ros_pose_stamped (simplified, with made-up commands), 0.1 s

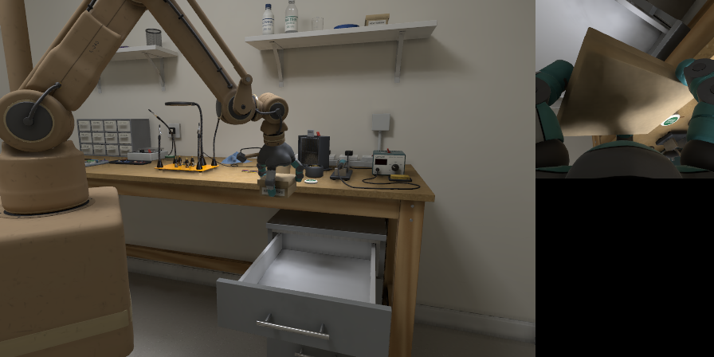R 596 20 859, 21 23 -95, 67 67 31, 103, tips 0 -61 120, 54 31 120, -54 31 120. Camera 152 -798 1039, 44 88 -19, 89 -45 0
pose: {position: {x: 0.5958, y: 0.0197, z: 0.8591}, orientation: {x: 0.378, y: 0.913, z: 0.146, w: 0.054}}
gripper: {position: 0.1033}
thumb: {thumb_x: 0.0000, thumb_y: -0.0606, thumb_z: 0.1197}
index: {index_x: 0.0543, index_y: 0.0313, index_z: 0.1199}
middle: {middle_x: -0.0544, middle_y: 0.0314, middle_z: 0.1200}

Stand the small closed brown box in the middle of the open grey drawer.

pose: {position: {x: 0.6152, y: -0.0134, z: 0.8217}, orientation: {x: 0.379, y: 0.913, z: 0.143, w: 0.054}}
gripper: {position: 0.0887}
thumb: {thumb_x: 0.0000, thumb_y: -0.0556, thumb_z: 0.1200}
index: {index_x: 0.0423, index_y: 0.0273, index_z: 0.1199}
middle: {middle_x: -0.0424, middle_y: 0.0274, middle_z: 0.1200}
